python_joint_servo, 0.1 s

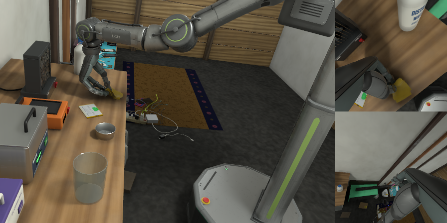R joints 132 14 22 15 -114 20, 674 -22 1756, 0 0 -100, 100 0 0, 114, tips 18 -13 147, 25 124 148, 5 125 149, -15 125 145, -33 123 122. L joints 39 28 42 28 -90 20, 644 448 825, -60 -35 -72, -63 -35 69, 0, tips 17 -46 148, 24 -62 150, 4 -58 150, -15 -58 145, -33 -60 130. Torso joints 871. Camera -11 1275 1365, 36 -79 -50, -85 -49 17
right.servo_j([2.309, 0.245, 0.378, 0.263, -1.991, 0.352])
right.gripper.move(0.114)
right.move_thumb(0.018, -0.013, 0.147)
right.move_index(0.025, 0.124, 0.148)
right.move_middle(0.005, 0.125, 0.149)
right.move_ring(-0.015, 0.125, 0.145)
right.move_little(-0.033, 0.123, 0.122)
left.servo_j([0.684, 0.480, 0.735, 0.486, -1.580, 0.341])
left.gripper.move(0.000)
left.move_thumb(0.017, -0.046, 0.148)
left.move_index(0.024, -0.062, 0.150)
left.move_middle(0.004, -0.058, 0.150)
left.move_ring(-0.015, -0.058, 0.145)
left.move_little(-0.033, -0.060, 0.130)
torso.move(0.871)

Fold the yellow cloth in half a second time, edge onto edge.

right.servo_j([2.310, 0.245, 0.381, 0.264, -1.994, 0.352])
left.servo_j([0.715, 0.482, 0.673, 0.477, -1.545, 0.323])
left.move_thumb(0.021, -0.074, 0.137)
left.move_index(0.023, -0.046, 0.143)
left.move_middle(0.005, -0.049, 0.146)
